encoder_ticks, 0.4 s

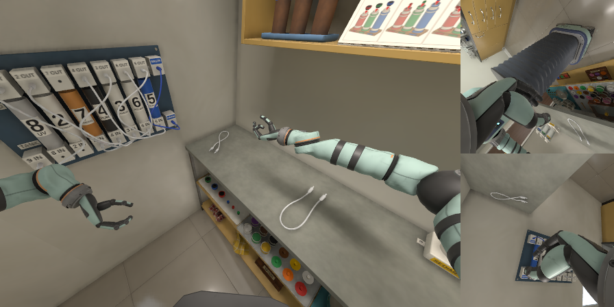R joints 72 52 -72 86 14 4 -80, 648 -65 1214, 77 47 42, 0 66 -75, 14, tips 13 21 104, 13 57 105, 5 37 63. L joints 18 99 -40 106 -55 85 -52, 319 335 1067, 43 -80 -41, 86 24 45, 25, tips 13 -20 104, 18 -59 105, 3 -58 105. Torso joints 360. Base. Head 4 38. Camera 94 7 1501, 77 5 -64, 7 -100 0
2870,2635,1230,3025,2202,2090,1140,14,13,21,104,13,57,105,5,37,63,2248,3174,1595,3260,1428,3014,1458,25,13,-20,104,18,-59,105,3,-58,105,360,0,0,2048,2093,2479

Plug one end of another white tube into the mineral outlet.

2712,2703,1307,2958,2669,1860,1407,14,13,21,104,13,58,105,5,37,63,2248,3171,1595,3258,1426,3015,1457,25,12,-20,104,17,-59,105,3,-58,105,361,0,0,2048,2093,2480
